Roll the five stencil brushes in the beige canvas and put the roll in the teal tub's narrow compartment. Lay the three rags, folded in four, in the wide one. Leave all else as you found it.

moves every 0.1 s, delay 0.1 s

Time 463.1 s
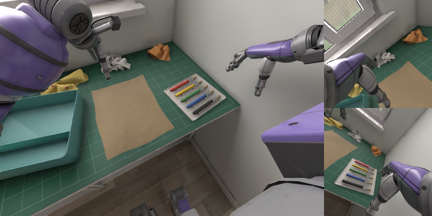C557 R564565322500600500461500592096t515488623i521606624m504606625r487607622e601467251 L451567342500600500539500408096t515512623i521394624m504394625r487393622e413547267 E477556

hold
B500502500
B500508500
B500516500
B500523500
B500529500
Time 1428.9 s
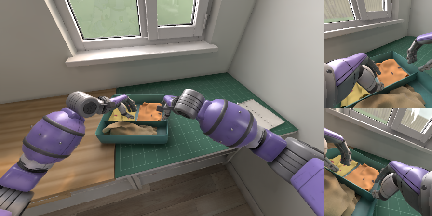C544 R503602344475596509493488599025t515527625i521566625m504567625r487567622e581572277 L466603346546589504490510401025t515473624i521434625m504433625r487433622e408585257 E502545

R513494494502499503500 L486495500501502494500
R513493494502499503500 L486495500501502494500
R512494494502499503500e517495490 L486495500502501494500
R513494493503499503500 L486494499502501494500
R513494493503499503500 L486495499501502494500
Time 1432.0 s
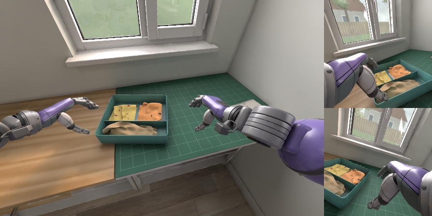C544 R531583323465590527494469595080t515500624i521594625m504594625r487595622e614560249 L435581319548584526496532405080t515500624i521406626m504405625r487405622e388573218 E502545

R509491490502501499500 L492489476503496505500
R509491490502500499500 L492490477503496505500
R507493491501500499500 L493491481503497505500
R505495494 L495494487502498503500
R503498497500501499500 L497497493
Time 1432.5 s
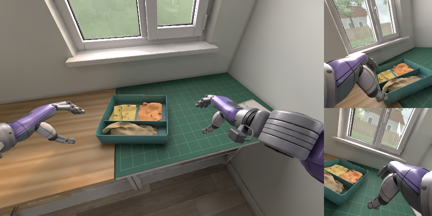C544 R535578318467589530494466594080t515500624i521594625m504594625r487595622e618553244 L431576308538586534499537407080t515500624i521406626m504405625r487405622e392575205 E502545

hold
R500500500500500500500
hold
hold
hold
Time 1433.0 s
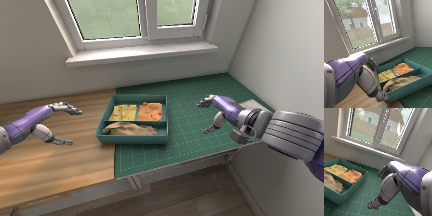C544 R536578318467589531495466594080t515500624i521594625m504594625r487595622e619552243 L431576307538586534499538407080t515500624i521406626m504405625r487405622e393575203 E502545

hold
hold
hold
hold
hold
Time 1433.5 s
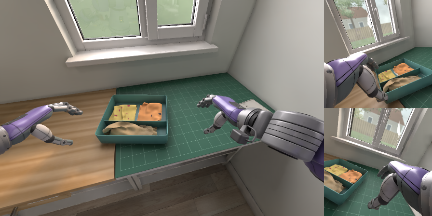C544 R536578318467589531495466594080t515500624i521594625m504594625r487595622e619552243 L431576307538586534499538407080t515500624i521406626m504405625r487405622e393575203 E502545

hold
hold
hold
hold
hold
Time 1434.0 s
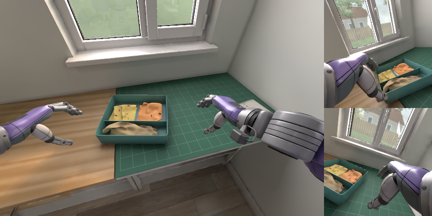C544 R536578318467589531495466594080t515500624i521594625m504594625r487595622e619552243 L431576307538586534499538407080t515500624i521406626m504405625r487405622e393575203 E502545

done
